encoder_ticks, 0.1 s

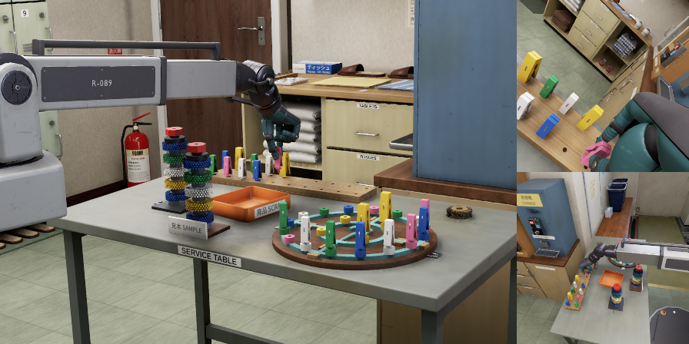R joints -8 84 189 8 -48 -13, 808 148 98, 0 0 -100, 95 32 0, 0, tips 14 36 122, 16 60 122, 7 33 77, -8 29 70, -16 30 60. Torso joints 666. Base. Camera -477 -1365 542, 61 75 -24, 77 -63 -3
1952,3006,189,2138,1502,1895,0,14,36,122,16,60,122,7,33,77,-8,29,70,-16,30,60,666,0,0,2048

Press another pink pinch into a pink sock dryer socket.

2006,3020,177,2198,1474,1790,0,18,53,115,18,48,118,7,32,73,-8,28,66,-16,30,59,666,0,0,2048
